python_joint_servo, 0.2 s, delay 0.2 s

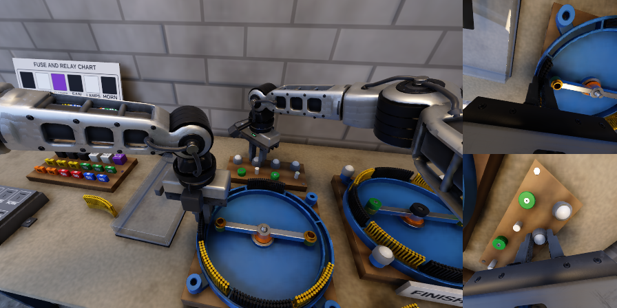R joints 91 25 -107 59 -81 76 -85, 575 -192 37, 0 0 -100, 88 48 0, 28. L joints 100 13 -105 103 -83 75 66, 373 -9 83, 0 -1 -100, -36 -93 0, 8. Torso joints 410. Base. Camera 124 -17 445, 76 -16 -63, -20 -98 0
right.servo_j([1.580, 0.433, -1.859, 1.032, -1.415, 1.327, -1.489])
right.gripper.move(0.028)
left.servo_j([1.746, 0.230, -1.829, 1.793, -1.450, 1.317, 1.157])
left.gripper.move(0.008)
torso.move(0.410)
base.move(0.000, 0.000, 0.000)

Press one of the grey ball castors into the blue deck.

right.gripper.move(0.000)
left.servo_j([1.731, 0.228, -1.842, 1.794, -1.467, 1.304, 1.163])
left.gripper.move(0.000)
